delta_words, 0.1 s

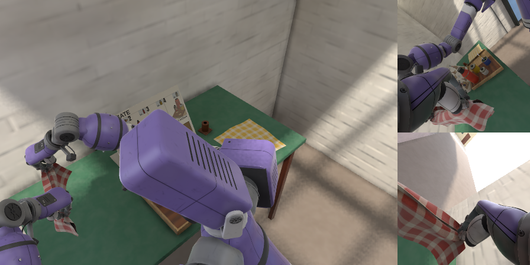R -507 786 665, -16 95 25, -94 -7 -33, 0, tips 16 40 122, 22 47 124, 4 48 126, -13 47 122. L -389 785 495, -14 95 27, -61 13 -78, 0, tips 14 -37 123, 21 -48 125, 4 -46 125, -13 -47 122. Base. Camera 1154, 0 68 73, 100 0 0

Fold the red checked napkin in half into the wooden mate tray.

R left 9 up 33 near 3 tipaway 2 cw 1 tipleft 1t504528485i497480489m502488493r500501500 L left 12 up 34 near 5 tipaway 1 tipleft 1 open 1t506467483i497522489m502510494r500500500 B500500500
